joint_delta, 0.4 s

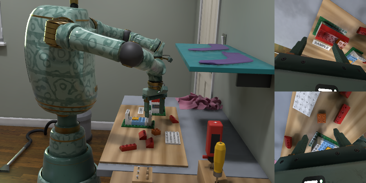R joints 85 24 -106 97 -127 85 -80, 436 -84 99, 1 0 -100, -75 -67 -1, 78. L joints 76 55 -83 108 109 -104 99, 439 271 159, 0 1 -100, 24 -97 -1, 78. Torso joints 382. Base. Camera 432 -1426 551, -6 97 -25, 100 6 2

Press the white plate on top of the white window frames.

R444526549376487493624500 B500500500
